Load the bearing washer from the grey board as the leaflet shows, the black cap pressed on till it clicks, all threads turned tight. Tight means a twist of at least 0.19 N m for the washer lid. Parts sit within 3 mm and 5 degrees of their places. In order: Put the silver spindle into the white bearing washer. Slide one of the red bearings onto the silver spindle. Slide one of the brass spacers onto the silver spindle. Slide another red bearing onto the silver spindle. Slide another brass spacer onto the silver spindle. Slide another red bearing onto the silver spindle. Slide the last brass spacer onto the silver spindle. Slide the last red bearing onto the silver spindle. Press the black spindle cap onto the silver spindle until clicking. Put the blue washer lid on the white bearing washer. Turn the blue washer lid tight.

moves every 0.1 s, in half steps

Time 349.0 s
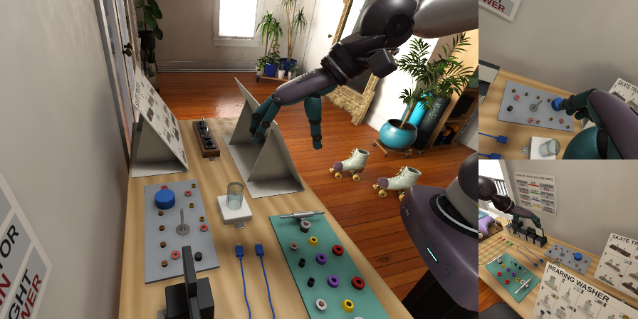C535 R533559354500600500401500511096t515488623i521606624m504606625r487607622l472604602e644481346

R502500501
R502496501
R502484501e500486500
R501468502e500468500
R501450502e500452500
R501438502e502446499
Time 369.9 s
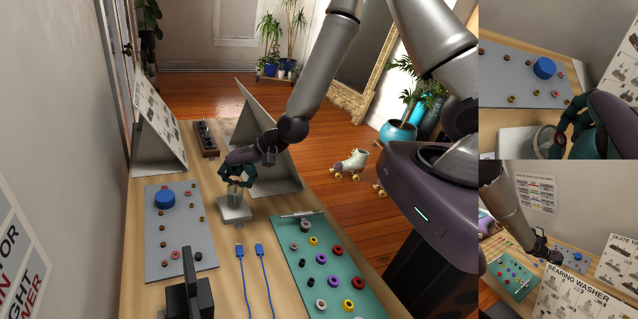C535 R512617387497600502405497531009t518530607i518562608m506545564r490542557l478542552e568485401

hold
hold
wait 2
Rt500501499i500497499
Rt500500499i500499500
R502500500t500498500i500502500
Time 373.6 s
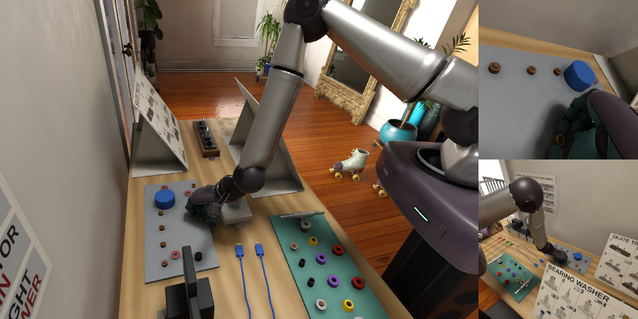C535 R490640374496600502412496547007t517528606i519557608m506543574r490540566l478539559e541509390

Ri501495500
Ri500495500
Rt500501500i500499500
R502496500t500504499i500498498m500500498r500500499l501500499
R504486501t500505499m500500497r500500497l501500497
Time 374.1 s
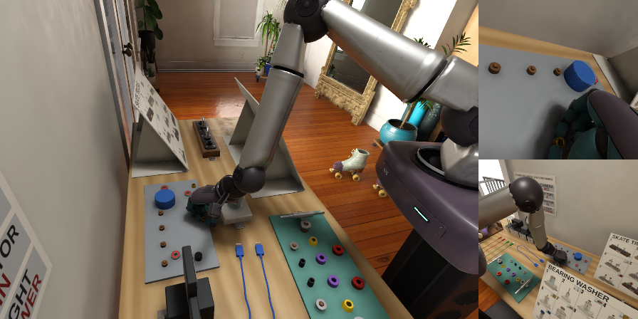C535 R490640374496600502412496547005t518528606i519554608m506543574r490540566l479539559e541509390

R511472504t500503499i500498499m500500497
R524444513m500500497r500500497e530448510
R540418522m500500497r500501498l500501498e548422511
R555396532e569398512
R566388539r499501498e584388508
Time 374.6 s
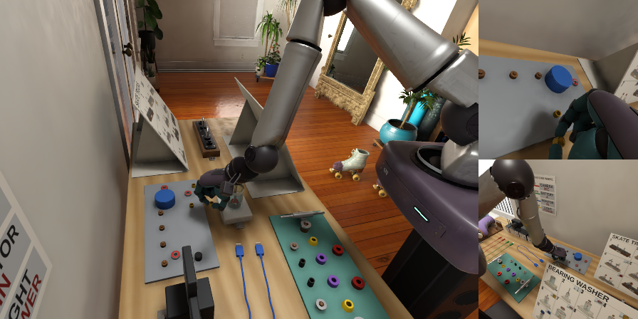C535 R496626378496600502412496547004t518530606i519554608m507544569r491541562l479540555e548497391

R575392541
R577406543500500500500i501496498m500500499
R573438540r500501499l500500499
R560468535t500502499m500501498r500501498
R540490522i501495497m500501498l500500498
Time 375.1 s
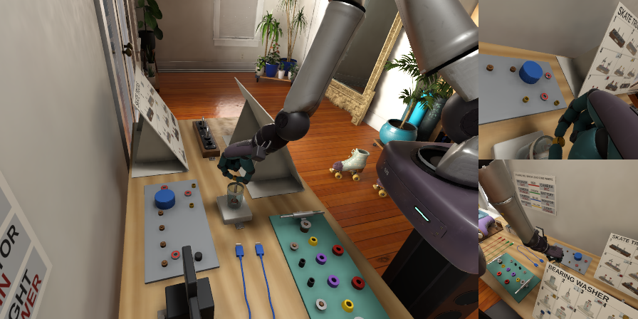C535 R511611386496600502412495547004t518530606i519554608m507544567r490542560l478540554e566479393

Rt500501499i501497498
Ri500497498l501500500
Rm500499501r500500501
hold
Rl500500501
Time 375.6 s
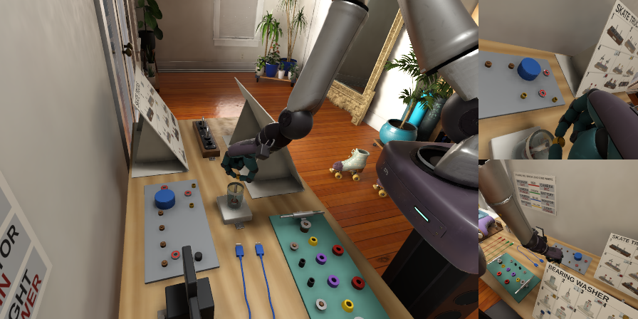C535 R512611387496600502412496547004t518530606i519554608m507544567r490542560l479540554e567479394

R500508502504500499500
R496522503508500499500
R496532503512500498500
R496532501512500498500
R500526500510500499500
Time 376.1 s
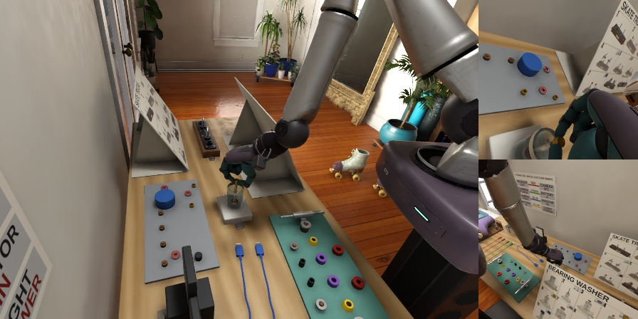C535 R511616387497600508412494546004t518530606i519554608m507543567r490542560l478540554e562483394

R502520500
R502512500
hold
hold
R502500500
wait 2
Ri500498499
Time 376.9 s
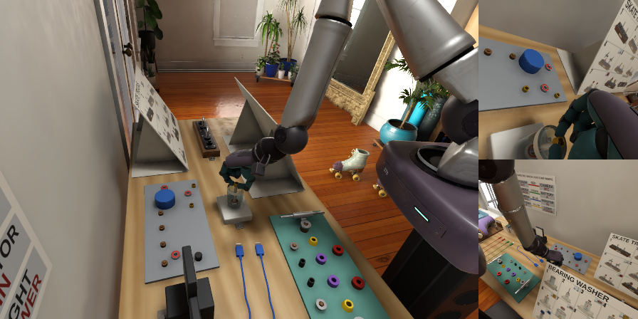C535 R511618388497600510412493546004t518530606i519554608m507543567r490542560l478540554e560486394

Rt500499500i500499500
Rt500498500i500502500
Rt500495501i500505500
Rt499490500i498516499m500500502r500499502l500500501
Rt499490501i498517500m500499503r500500502l500500502
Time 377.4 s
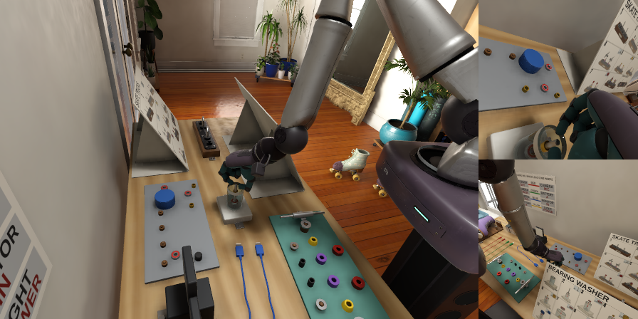C535 R511618388497600510412493546009t518527607i519558608m507544567r490542560l478540554e560486394

Rt499496500m500500505r500500502
Ri499505500m500500505r500500502l500500502
R502498498r500500502
R506496497r500500502l500500502
R504488497r500500502e508492501
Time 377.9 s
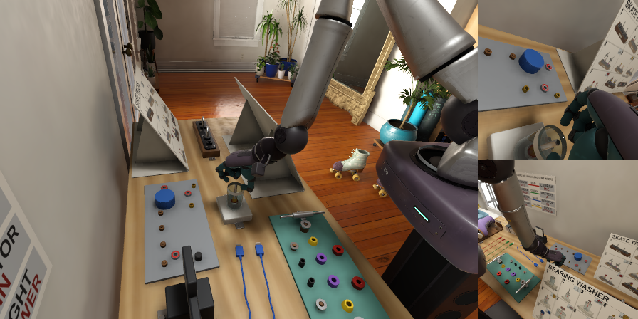C535 R511618388498600510412493546022t517521607i517573608m507543573r490541563l478540557e560485394

R496472501
R471466510498502500500r500499501
R437470522496502501500r500499501l501499501
R410494532494500503500
R398524536494500503500
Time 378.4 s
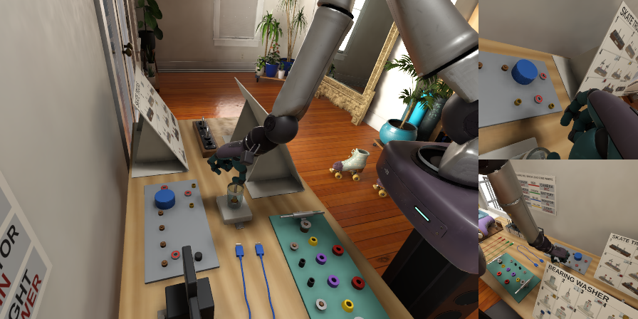C535 R503613390497600508412494547022t517521607i517573608m507543574r490540566l479540559e560482391

R400554537494500501500e450568516
R404572535
R412578532496500503500
R419580528496500503500
R433572524496500503500
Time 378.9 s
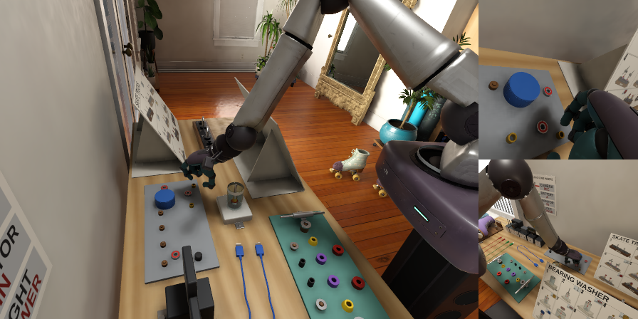C535 R483627397497600504412495547022t517521607i517573608m507543574r490540566l479539559e549498394

R452560517496500503500
R472542512
R489522506
hold
hold
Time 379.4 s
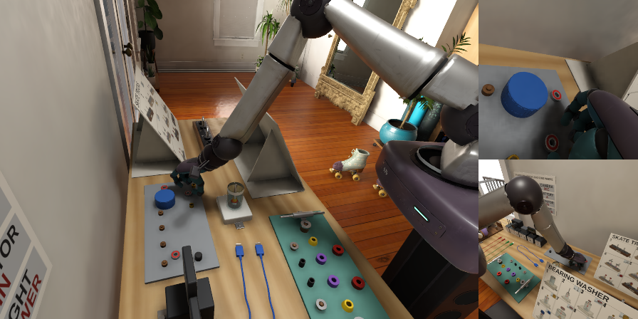C535 R476636400496600502412495547022t517521607i517573608m507543574r490540566l479539559e545508395

hold
R502514498t501505500i501495500
R501526496
R501530496i500495500
R502520498t500502500i500495500
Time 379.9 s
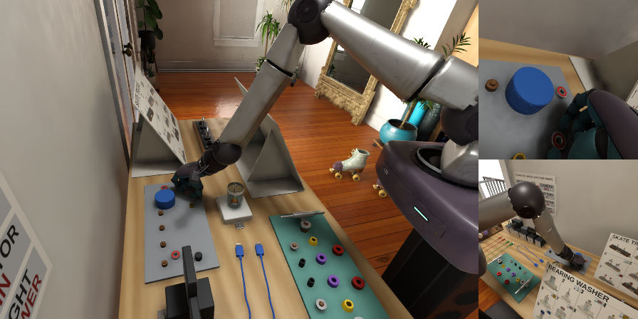C535 R476640399496600502412495547015t518525607i517567608m507543574r490540566l479539559e544511395

Rt500502500i501495500
R502502500500500500500t499497500i500495500
Ri500495500
Ri500495500
Ri501495500
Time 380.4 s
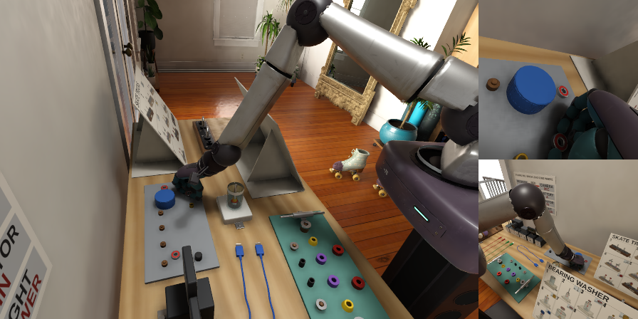C535 R475640399496600502412495547012t517525606i518560608m507543574r490540566l479539559e544512395

Ri501495500
Ri501495500
R504500499t500500501i500499499
R508490499500498500500t500503499i500498498m500500498r500500498l500500499
R514476496500496500500t500504499m500500497r500500497l500500497
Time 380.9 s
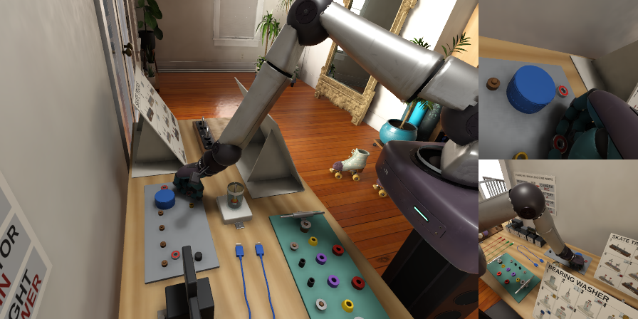C535 R476640399496600502412496547011t517525606i518558608m507543573r490540565l479539559e544512395

R531448489500492500500i500497498m500500497e532450513
R552424482500490500500t500502500i500497499m500500497r500500497
R571406477500490500500m500500497r500500497l501501498
R585400471500488500500t500501499r500501498
R590400466498488500500i501496498l500501499
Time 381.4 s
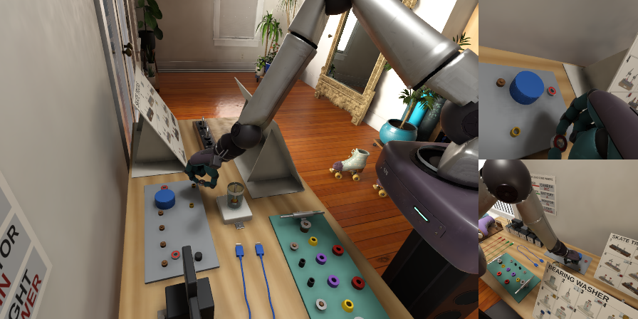C535 R488623395495600502409495540010t517526607i518559609m507543568r490541561l479540555e554497398

R596404465498488500500r500501499
R600422463498488498500t500502499i501495498m500501499l500500499e583418500
R604442462500490498500m500501498r500501498e578438504
R592468466500490498500t500503499l500500498e561464513
R573486475500492500500t500503498i501495497m500500498r500501498e545482515
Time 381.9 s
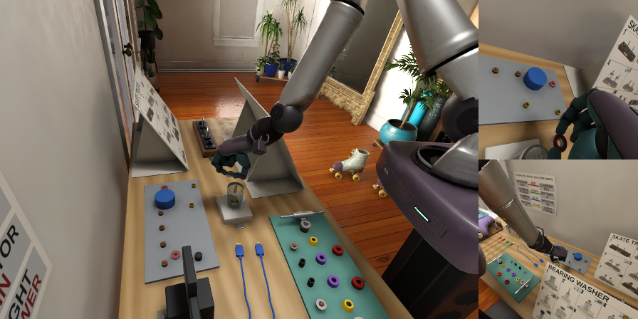C535 R507610388496600502406495534010t517526607i518559609m507544567r490542559l478540554e570480399

R544498485l500501499
R523502492t500502498i501495497
Rt499500499i500496498l501500500
Rm500500501r500499501l501499501
Rm500500502r500499502
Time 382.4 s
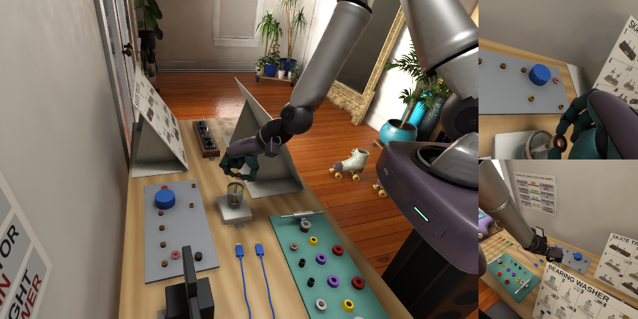C535 R512610386496600501405495531010t517526607i518558609m507544566r490542559l479540553e573480400

R502498500l500500501
R500508500
R496524501500500498500
R496536501497500496500
R496534501
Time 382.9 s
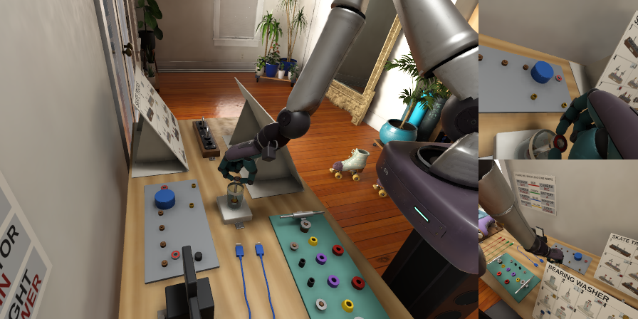C535 R511613387497600501405496532011t517525607i518558609m507544567r490541560l479541554e571483401

R500528500
R500520500
R502514500
hold
hold
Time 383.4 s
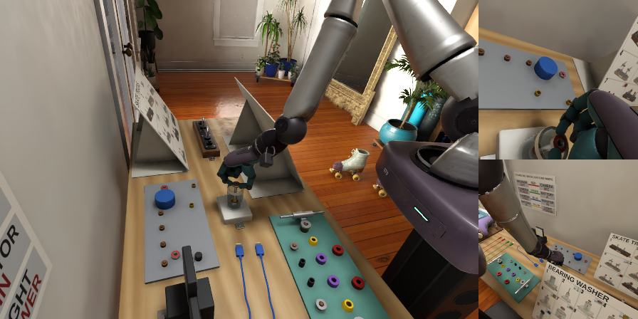C535 R511618387497600500405497532011t517525607i518558609m507544567r490541560l479541554e569487404

hold
Ri501498499m500500501l500500501
Ri500499500m500500501l500500501
R502500498t500499500i500501500m500500499l500500499
Rt499496501i499503500m500500499l500500499
Rt499494501i499505499
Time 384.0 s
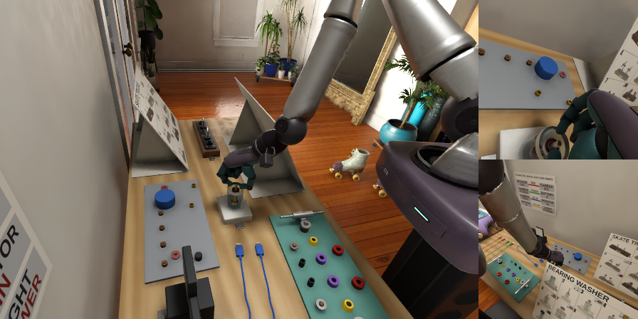C535 R511618387497600500405497532014t516523607i518560609m507544567r490541560l478541554e569487404

Rt500498500i499509500m500500502r500500502l500500502
Rt501503499i499507499m500500505r500499503
Rt501505499m500500506r500499504l500500503
Rr500499503
R506496499m499500503l500500502
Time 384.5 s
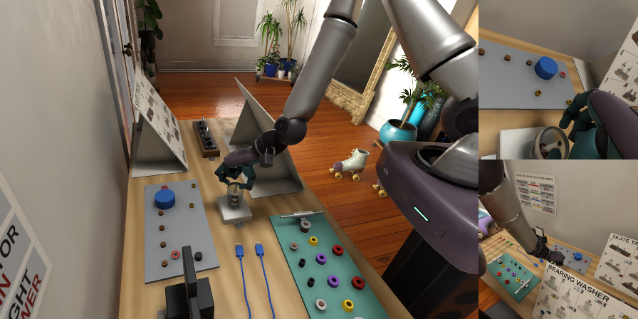C535 R511618387497600500405497532016t517525606i517568608m507544573r490540564l478541557e569487404

R506494499r500500502l501499503
R491484497500502500500
R469478499500506500500
R431482498502508500500
R401496501502512502500e438506451
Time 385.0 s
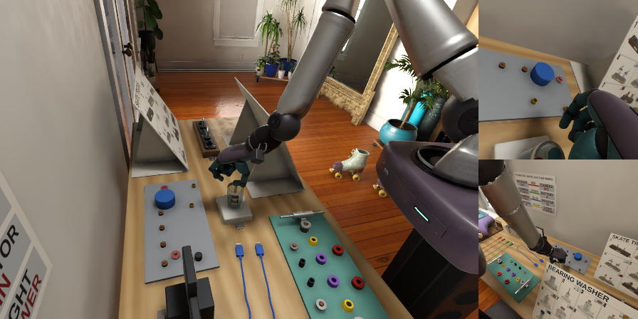C535 R505615387497600501406497535015t517526606i517568608m506544574r490540566l479540560e566484400

R387528499502512502500
R393558498500514502500
R409582500500512502500
R427592499502512502500
R449584500502512502500
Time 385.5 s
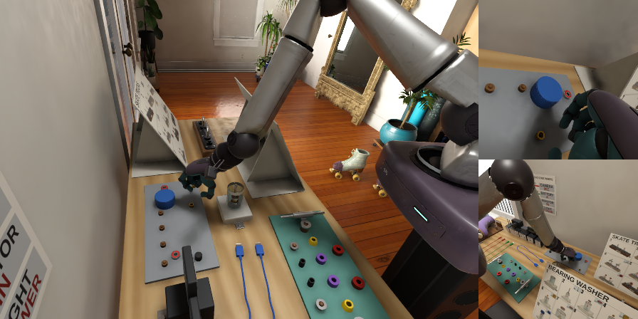C535 R484629386497600501410497543015t517526606i517568608m506544574r490540566l479540560e549497393

R469568499502510502500e457572494
R486540500e478546503
R496518501e493522505
Re498508502
hold
